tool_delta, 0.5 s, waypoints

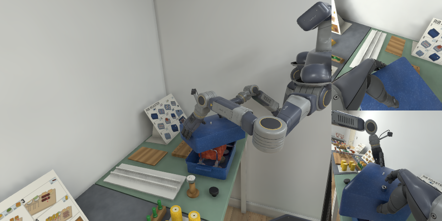R 296 450 1039, -40 82 -41, -87 -48 -12, 74, tips 14 -1 124, 23 88 126, 6 88 125, -10 40 66, -22 39 60. L 94 447 949, 26 75 60, 92 -39 8, 96, tips 15 12 123, 21 -105 124, 4 -106 125, -13 -105 122, -28 -105 102. Base. Camera 694, -4 33 94, 99 13 0

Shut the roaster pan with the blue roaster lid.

R483516499502510483485t504538496i500499500r500500500l500500500 L490519504505507486492t500499500i499522505m501522501r501501499l500500500 B500500500
